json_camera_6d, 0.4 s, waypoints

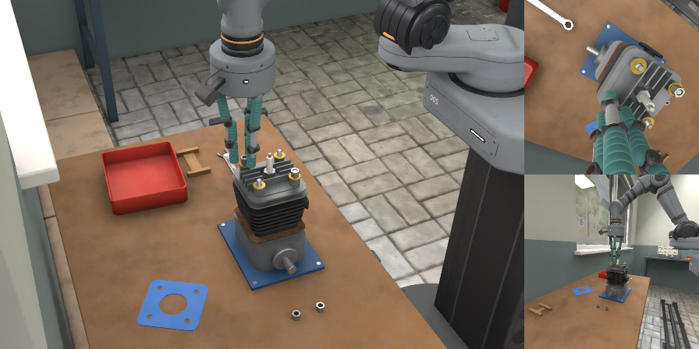R -29 -33 1124, 0 80 60, 99 -7 9, 21. Base. Camera 852, 0 -80 -61
{"arm": {"position": [-0.029, -0.033, 1.124], "rotation": [-0.108, -0.600, 0.793, 0.994, -0.067, 0.085], "gripper": 0.021}, "base": [0.000, 0.000, 0.000]}

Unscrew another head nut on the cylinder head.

{"arm": {"position": [-0.029, -0.034, 1.124], "rotation": [0.650, -0.464, 0.602, 0.760, 0.391, -0.519], "gripper": 0.021}, "base": [0.000, 0.000, 0.000]}
